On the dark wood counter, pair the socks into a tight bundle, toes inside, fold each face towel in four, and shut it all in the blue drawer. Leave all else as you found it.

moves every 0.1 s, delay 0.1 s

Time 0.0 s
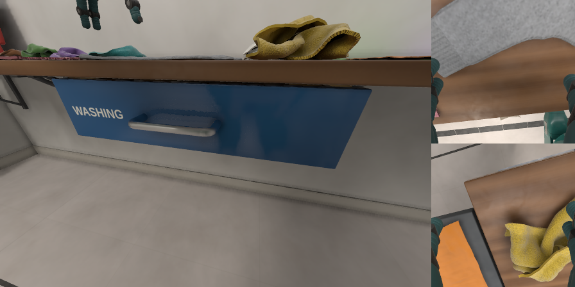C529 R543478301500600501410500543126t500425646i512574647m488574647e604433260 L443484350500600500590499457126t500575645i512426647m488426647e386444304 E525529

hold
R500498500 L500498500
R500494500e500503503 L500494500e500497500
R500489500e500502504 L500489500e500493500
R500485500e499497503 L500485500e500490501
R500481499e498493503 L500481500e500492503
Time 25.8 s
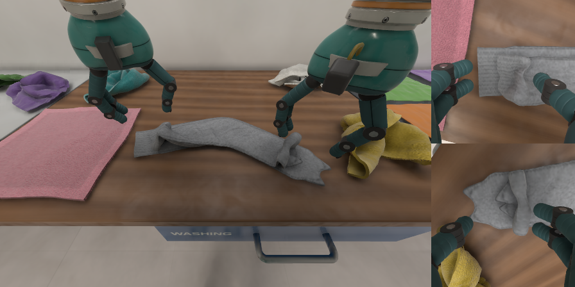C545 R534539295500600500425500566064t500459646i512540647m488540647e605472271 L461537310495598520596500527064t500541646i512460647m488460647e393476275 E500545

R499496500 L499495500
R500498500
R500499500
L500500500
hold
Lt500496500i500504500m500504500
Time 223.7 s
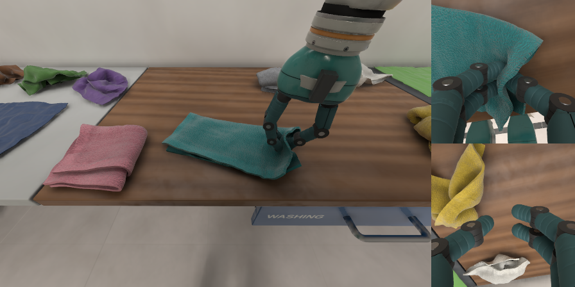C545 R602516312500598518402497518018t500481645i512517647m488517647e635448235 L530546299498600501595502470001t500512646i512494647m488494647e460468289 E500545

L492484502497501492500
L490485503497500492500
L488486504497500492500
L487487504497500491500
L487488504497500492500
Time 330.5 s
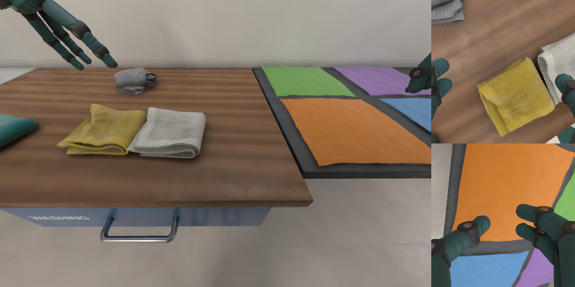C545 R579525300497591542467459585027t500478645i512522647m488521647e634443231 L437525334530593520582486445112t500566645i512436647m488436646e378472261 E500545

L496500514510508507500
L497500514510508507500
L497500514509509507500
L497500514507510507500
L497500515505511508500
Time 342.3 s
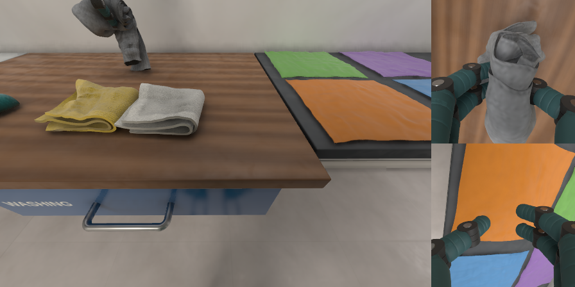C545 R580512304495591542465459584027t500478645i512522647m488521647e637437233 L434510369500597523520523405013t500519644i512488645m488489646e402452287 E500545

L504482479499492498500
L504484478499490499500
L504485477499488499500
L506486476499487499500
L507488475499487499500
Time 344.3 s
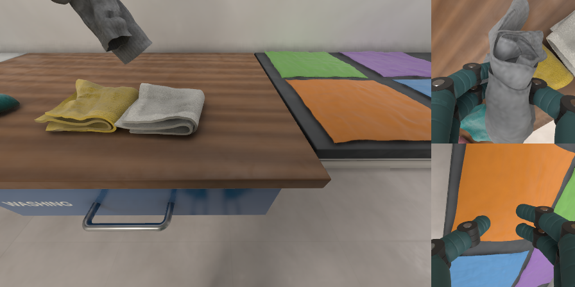C545 R580512304495591542465459584027t500478645i512522647m488521647e637437233 L443494335493598518565518426013t500519644i512489645m488489646e390441277 E500545

hold
hold
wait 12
R500499500 L500499500
R500492500e500495497 L500491499501499500500e500498498
R500482500501500500500e500488495 L500479499502499500500e501496496
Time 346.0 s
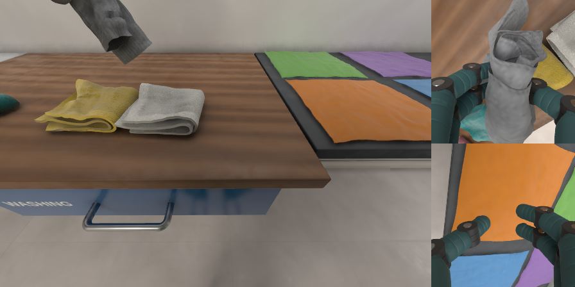C545 R580512304495591542465459584027t500478645i512522647m488521647e637436233 L443494335493598518565518426013t500519644i512489645m488489646e390441277 E500545

R500474500502500500500e501484494 L500472499502500500500e504493495
R500476500501500500500e502490495 L500475499e507491493
R500485500e503500498 L500485500e509490492
R500498500498500500500e503511502 L500500501498500500500e509497494
R501506500497500500500e502513504 L500510502497500500500e506506500
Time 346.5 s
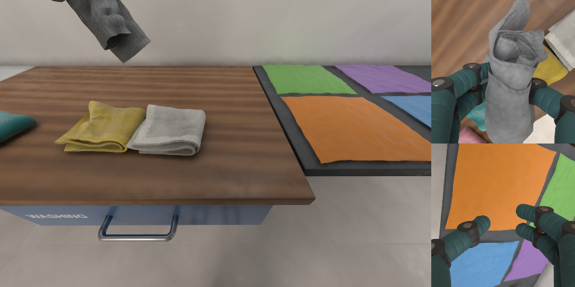C545 R579510300496590544467457584027t500478645i512522647m488521647e636442226 L444492335494598520563520425013t500519644i512489645m488489646e392447275 E500545

R500506500e501509503
hold
hold
R501499499
hold
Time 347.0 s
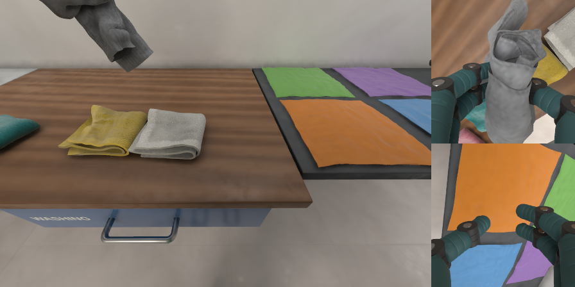C545 R580517301496591542466459585027t500478645i512522647m488521647e637451228 L444500336494598518564518425013t500519644i512489645m488489646e394454276 E500545

hold
hold
B499501500
B498504500
B496508500
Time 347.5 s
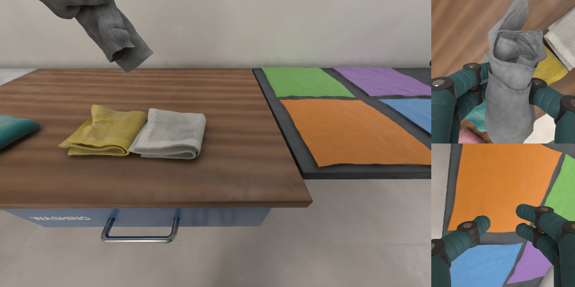C545 R579517301496591542466459585027t500478645i512522647m488521647e636451228 L444500336494598518564518425013t500519644i512489645m488489646e393454276 E500545

B494512500
B492516500
R499499499 B491520500
B489523500
B487526500
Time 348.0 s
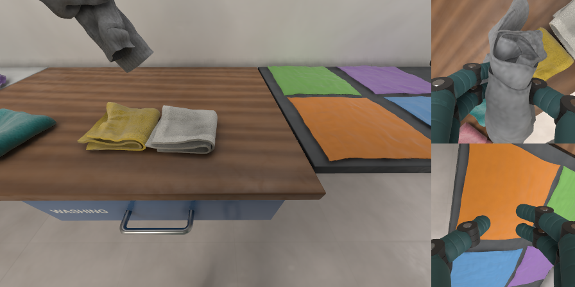C545 R576516301496591542466459585027t500478645i512522647m488521647e634449227 L441498336494598518564518425013t500519644i512489645m488489646e391453275 E500545

L499500499 B486528499
B485531499
B484533500
B483535500
B482536500
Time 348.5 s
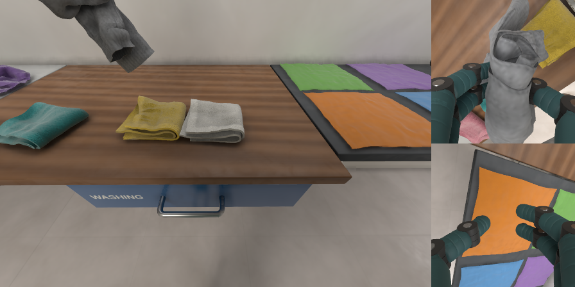C545 R581519297497591542467459585027t500478645i512522647m488521647e639453223 L446501333494598518563518424013t500519644i512489645m488489646e396456274 E500545

B481538500
B481538500
B481538499
B481538499
B482538500
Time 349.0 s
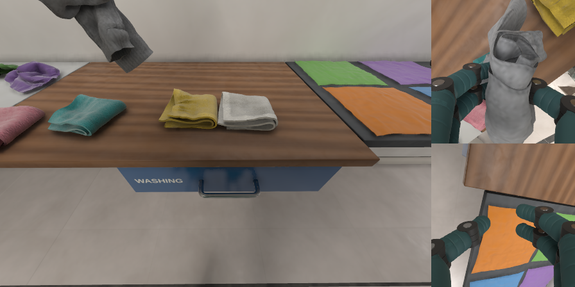C545 R578515299497591542467459585027t500478645i512522647m488521647e637449226 L443497335494598518563518424013t500519644i512489645m488489646e394452276 E500545

B482536500
B483535500
B484533499
B485531499
B486528500
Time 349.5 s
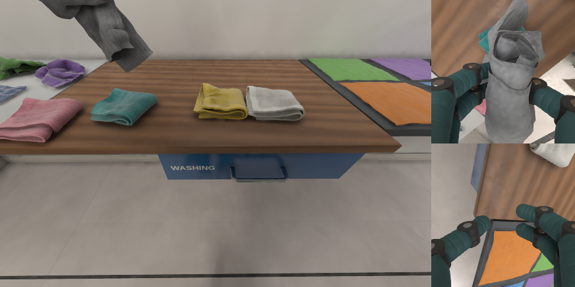C545 R580516301496591542466459585027t500478645i512522647m488521647e639450229 L444499336494598518563518425013t500519644i512489645m488489646e395453277 E500545

B487525500
B489522500
B491519500
B493515500
B494512500
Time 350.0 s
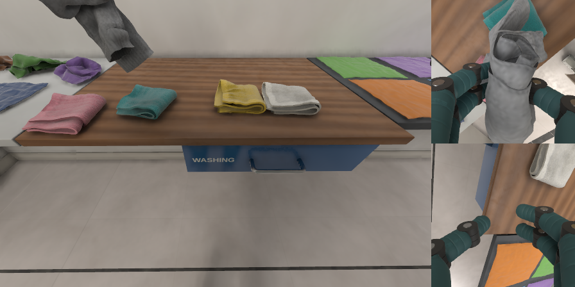C546 R576517302496591542466459585027t500478645i512522647m488521647e635450229 L441499337494598518564518425013t500519644i512489645m488489646e391453276 E500545

B496508500
hold
hold
hold
hold
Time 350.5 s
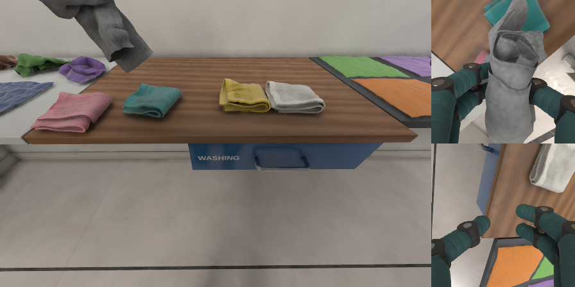C545 R581516302496591542466459585027t500478645i512522647m488521647e638449229 L445498337494598518564518425013t500519644i512489645m488489646e395453276 E500545

hold
hold
hold
hold
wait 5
R496503500500501500500t500499500i500501500m500501500
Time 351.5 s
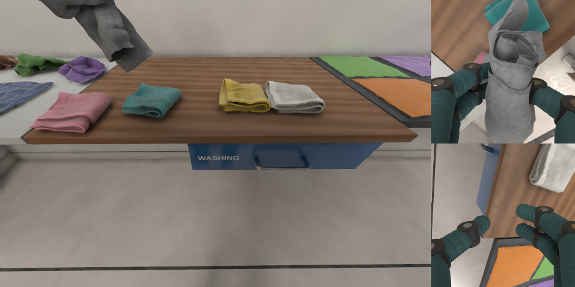C545 R581516302496591542466459585027t500478645i512522647m488521647e638449229 L445498337494598518564518425013t500519644i512489645m488489646e395453276 E500545

R492507500
R487512500501502501500
R483517500501504501500
R479522499501505501500
R476525500501505501500
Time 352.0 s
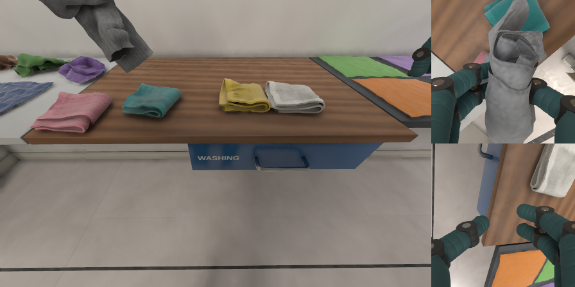C545 R574522302497590543471458586028t500477645i512522647m488522647e637459237 L445498337494598518564518425013t500519644i512489645m488489646e395453276 E500545

R475527500501506501500
R476528499501506501500
R477529499502506502500
R478529499503506502500
R478529498503505503500
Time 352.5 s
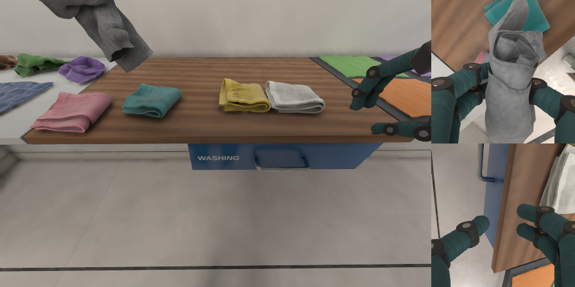C545 R562536302499589545480456587028t500477645i512523647m488522647e632476247 L445498337494598518564518425013t500519644i512489645m488489646e395453276 E500545

R478530497504506503500
R479531495505506503500
R480532494505506504500e484535500
R483532495505506504500e485532497
R486532497505506503500e486531494
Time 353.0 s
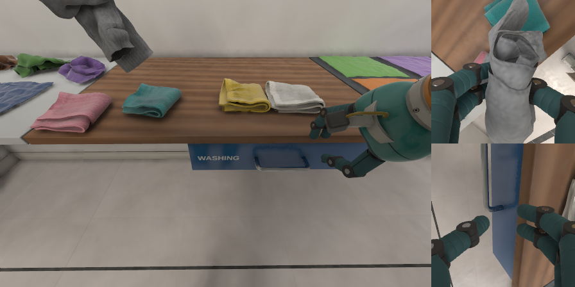C545 R551552300500586552493448585028t500477645i512523647m488522647e623496250 L445498337494598518564518425013t500519644i512489645m488489646e395453276 E500545

R490530499503504502500e488525494
R493527502502501501500e491517495
R496523504
R497519504
R498514503
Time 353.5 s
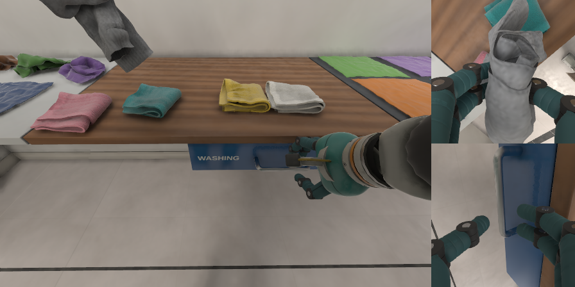C545 R545569301500583556499444583028t500477645i512523647m488522647e616509247 L445498337494598518564518425013t500519644i512489645m488489646e395453276 E500545

R500509503
R500504502
hold
hold
R500500500
hold
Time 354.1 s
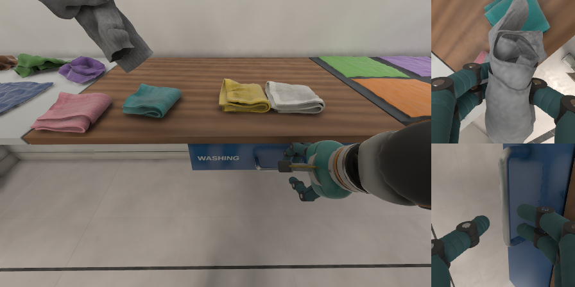C545 R545572301500583556499444583028t500477645i512523647m488522647e616510247 L445498337494598518564518425013t500519644i512489645m488489646e395453276 E500545

hold
R501505503
R501510506499500501500
R500513507
R500512507
R500511507
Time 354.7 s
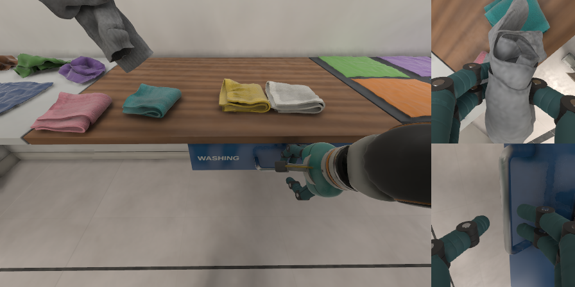C545 R545577304499583555500445583028t500477645i512523647m488522647e615511247 L445498337494598518564518425013t500519644i512489645m488489646e395453276 E500545

R500509507
R500505504
hold
hold
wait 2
R500502502500501499500t500505500i500494500m500495500
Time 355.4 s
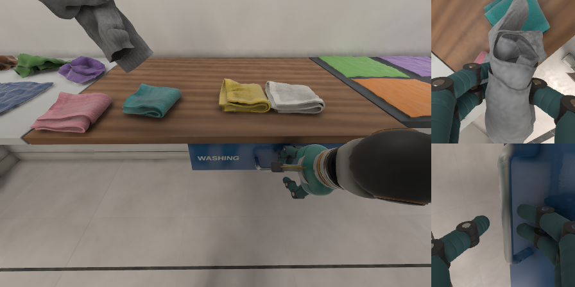C545 R545580306499583556500444583028t500477645i512523647m488522647e613512247 L445498337494598518564518425013t500519644i512489645m488489646e395453276 E500545

R500504503
R500504504m500495500
R500502503t500504500i500494500m500495500
R500501502t500504500i500494500m500495500
R500501501t500504500i500494500m500495500
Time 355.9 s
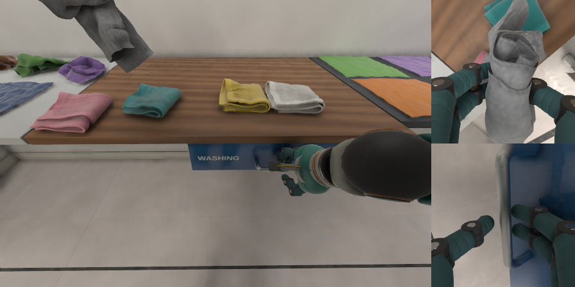C545 R545581308500583556500444583015t500483645i512515647m488515647e612513248 L445498337494598518564518425013t500519644i512489645m488489646e395453276 E500545

Rt500504500i500494500m500495500
Rt500504500i500494499m500494499
R500500500t500504500i500499499m500499499
Rt500504500
Rt500504500
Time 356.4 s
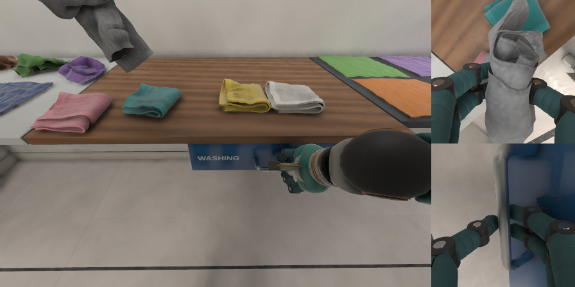C545 R545581308500583556500444583005t500489645i512512647m488513646e612513248 L445498337494598518564518425013t500519644i512489645m488489646e395453276 E500545

Rt500504500
Rt500505500
Rt500504498i500495498m500496499
Rt500514492i500486494m500487495
Rt500523485i500479490m500479491
Rt500525483i500478489m500479489
R500498497i500479490m500480490
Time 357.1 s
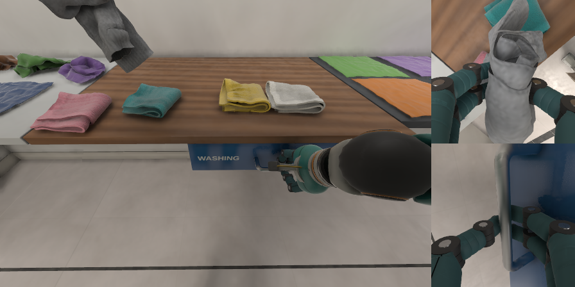C545 R545582308500583555500445583000t500495643i512508646m488509646e612513248 L445498337494598518564518425013t500519644i512489645m488489646e395453276 E500545

R499496493t500523486
R499495489
R499495484501500500500
R499496478502500500500
R499496474503500500500
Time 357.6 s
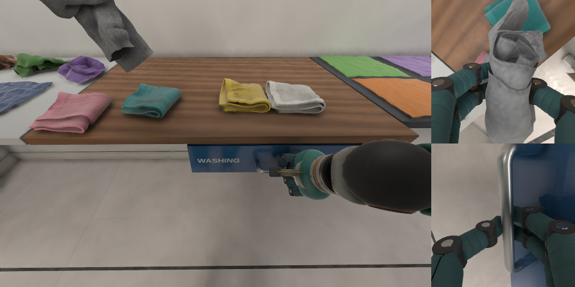C546 R545582304501583556500444583000t500497643i512508646m488509646e612514246 L445498337494598518564518425013t500519644i512489645m488489646e395452275 E500545

R499496476
R499496480
R499496481
R499496479
R499497479501500501500
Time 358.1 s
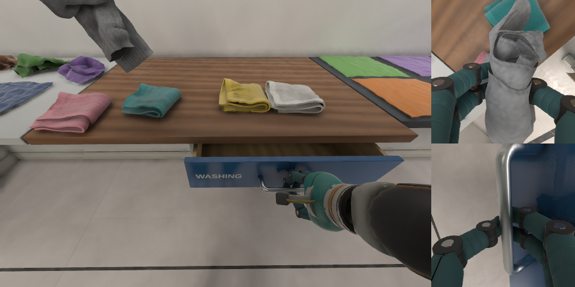C545 R545583293501582558500442582000t500498643i512505645m488506644e614517239 L445498337494598518564518425013t500519644i512489645m488489646e395452276 E500545

R499497479502500501500
R499498479
R499498479501500500500
R499498478
R499498478
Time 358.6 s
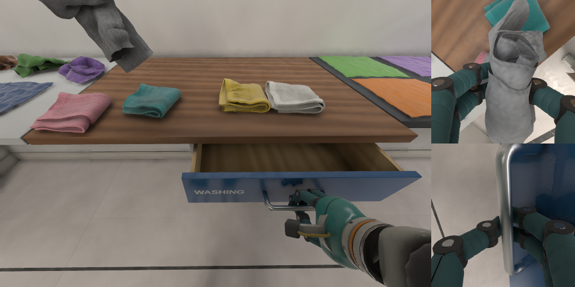C545 R545583283500580560500440580000t500498642i512504645m488506644e616519232 L445498337494598518564518425013t500519644i512489645m488489646e395453276 E500545

R499498479t500521486i500482490m500483491
R499499479
R498499478
R498499478500499500500
R499499479i500483491m500484492
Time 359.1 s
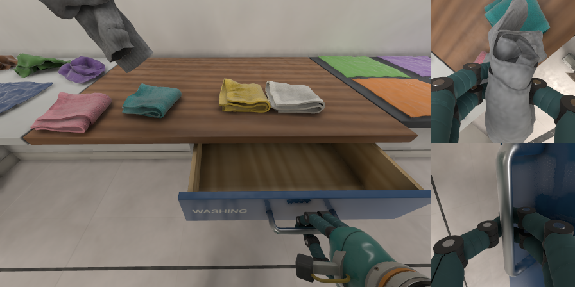C545 R545583272500580560500440580000t500499642i512504644m488505644e617521225 L445498337494598518564518425013t500519644i512489645m488489646e395453276 E500545

R499499478
R499499478
R499499479
R499500480
R499500482500500500500
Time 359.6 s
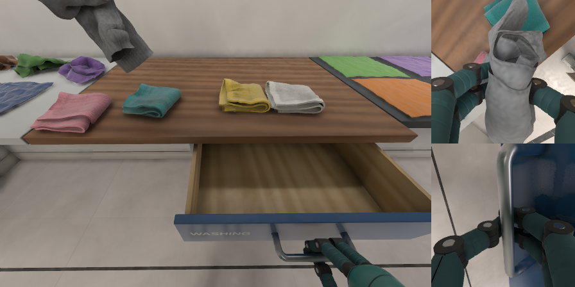C545 R545584262500580560500440580000t500499642i512504645m488505644e618522217 L445498337494598518564518425013t500519644i512489645m488489646e395453276 E500545

R498500485
R499500488
R499499490
R499499493m500484492
hold
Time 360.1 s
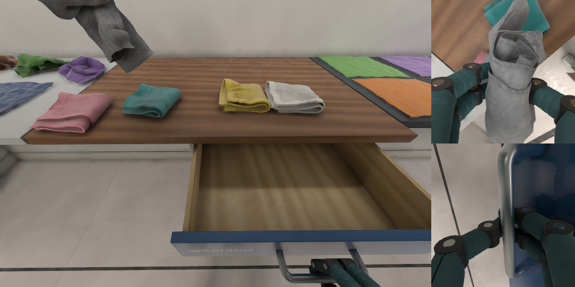C545 R545584256500580560500440580000t500500642i512503644m488504644e618522212 L445498337494598518564518425013t500519644i512489645m488489646e395453276 E500545

R499499497
Rt500520487
Ri500483491
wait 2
R499499496
R499499493
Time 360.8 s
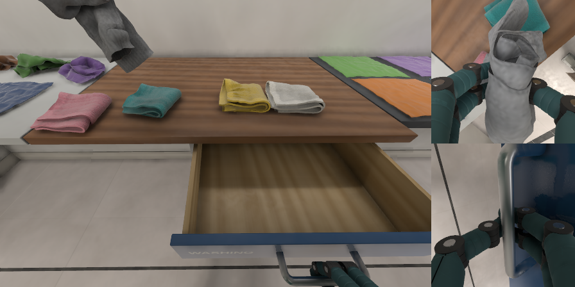C545 R545584255500580560500440580000t500500642i512503645m488504644e619522212 L445498337494598518564518425013t500519644i512489645m488489646e395453276 E500545

R499499489
R499499487
R499498486
R499498487
R499498489
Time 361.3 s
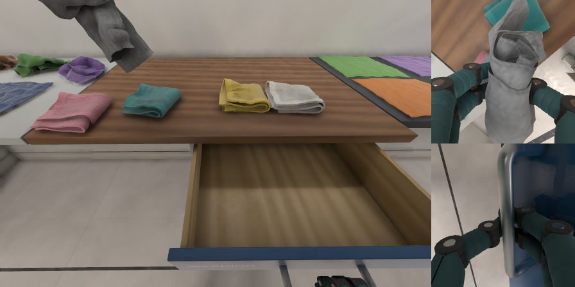C545 R545584250500580560500440580000t500500642i512503645m488504644e619522208 L445498337494598518564518425013t500519644i512489645m488489646e395453276 E500545

R499498490
R499498492
R499498494
Rm500484491
hold
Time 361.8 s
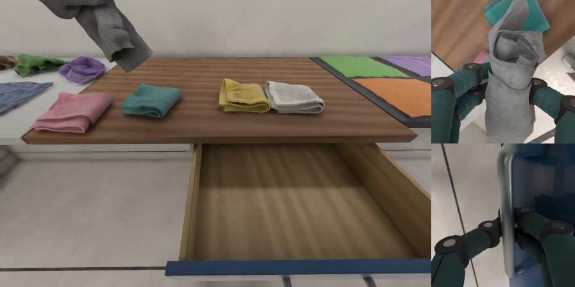C545 R545584247500580560500440580000t500500642i512503645m488504644e619522206 L445498337494598518564518425013t500519644i512489645m488489646e395453276 E500545

hold
R499495497t500511494i500491496m500491496
R499493496t500499500i500499500m500499500e501500501
R499491496t500499500i500501500m500501500e501499501
R499490497t500499499i500503500m500503500
R499491497t500501498i500504499m500504499
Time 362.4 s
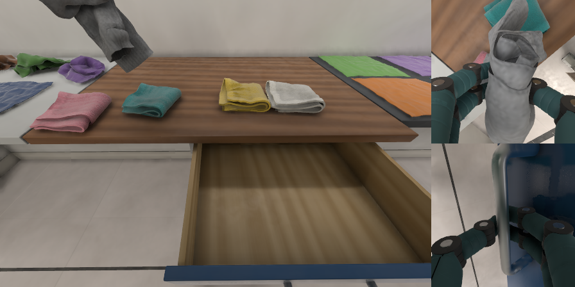C545 R545581246500580560500440580000t500491646i512505645m488506645e619522206 L445498337494598518564518425013t500519644i512489645m488489646e395452276 E500545

R499492496t500497497i500509500m500509500
R500491496t500491497i500515500m500515500
R501491497t500491498i500516501m500516501
R504490498499497503500t500492498i500509501m500508501
R506491497498494506500t500494500i500502501m500501501
